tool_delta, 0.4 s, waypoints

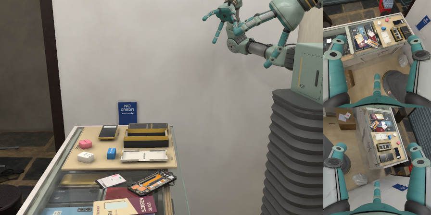R 253 84 1489, -42 68 -61, -81 3 59, 142, tips 0 -82 147, 71 41 147, -71 41 147. L 242 79 899, -72 64 26, -7 -43 90, 142, tips 0 82 147, 71 -41 147, -71 -41 147. Base. Camera 552, 0 29 96, 100 0 0

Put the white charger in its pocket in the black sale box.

R503504506500499500500 L504497506500499500500 B575515599
